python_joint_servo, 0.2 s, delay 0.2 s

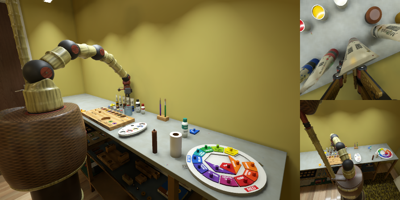R joints -31 57 23 47 -1 53 47, 692 409 36, 1 -3 -100, 26 97 -3, 9. Torso joints 334. Base. Camera 67 -910 446, 54 80 -25, 82 -57 -3
arm.servo_j([-0.546, 1.000, 0.394, 0.823, -0.025, 0.921, 0.823])
arm.gripper.move(0.009)
torso.move(0.334)
base.move(0.000, 0.000, 0.000)

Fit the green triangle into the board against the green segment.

arm.servo_j([-0.545, 0.923, 0.380, 0.858, -0.023, 0.979, 0.820])
arm.gripper.move(0.000)
